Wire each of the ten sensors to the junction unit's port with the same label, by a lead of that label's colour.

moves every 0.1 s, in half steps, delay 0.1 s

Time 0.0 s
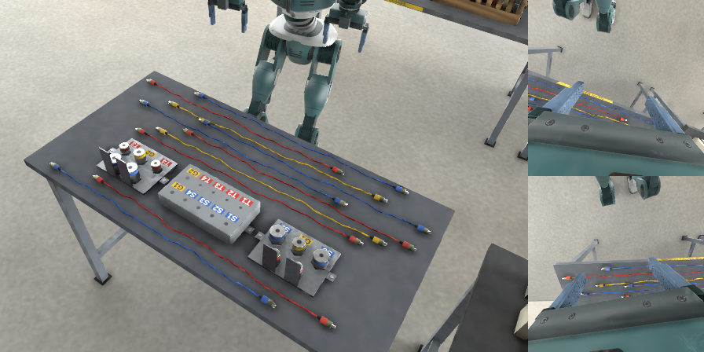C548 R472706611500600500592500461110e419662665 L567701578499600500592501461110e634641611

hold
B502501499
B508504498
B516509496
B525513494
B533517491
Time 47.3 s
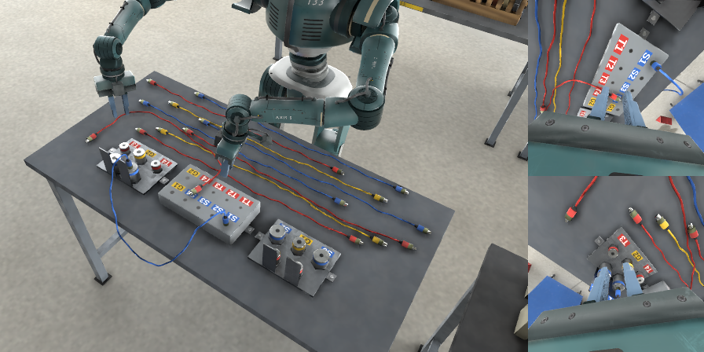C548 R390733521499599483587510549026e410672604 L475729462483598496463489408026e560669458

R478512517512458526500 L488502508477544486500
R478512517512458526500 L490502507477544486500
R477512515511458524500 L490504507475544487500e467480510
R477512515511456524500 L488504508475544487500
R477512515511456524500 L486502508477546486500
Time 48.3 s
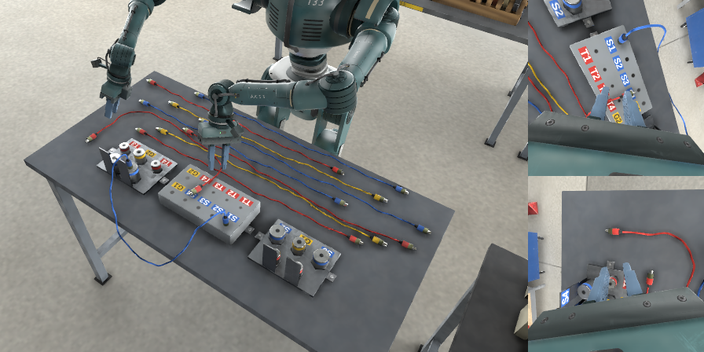C548 R378739530464593488519519596026e410672608 L468730466491592462406479473026e544662464

R479510513512456526500 L484500509477544486500
R477510513512456526500 L484500509477544486500
R479512513511458524500 L484502511477544486500e481484512
R479510513511458524500 L484502509475544487500e479478513
R479514513509456524500e504492522 L482506510476544490500e484486509
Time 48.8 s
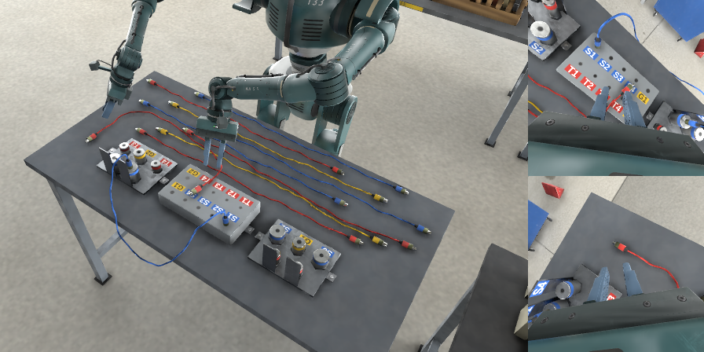C548 R373742533450584481477509597026e411671613 L464731468484584449402491515026e538659467

R477520513505456524500 L483514511477546494500
R473528514496458522500 L484524509479544500500
R474536518491458519500 L484534511479544508500
R474540518489458518500 L483540511481544512500
R474540516487458519500 L485542513483544511500
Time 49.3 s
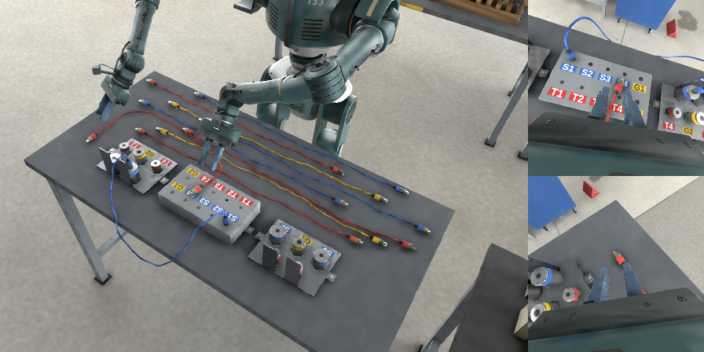C548 R366749537445573459441501581026e413670621 L460736471462573443416499554026e536659468

R479534513488464514500 L488534510486536510500
R486522510492474509500 L492524507490526507500
R493512506495486506500 L495512506493516504500
R499506502 L497506503
R500502500498498501500
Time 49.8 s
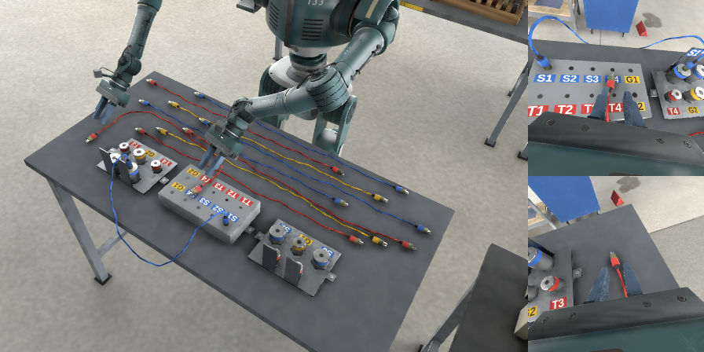C548 R362755539450564442424500565026e415672625 L457743472444564447432500573026e538664467

hold
hold
hold
R490508486500494500500 L492508486500498500500
R479518473500488500500 L483516470500496500500
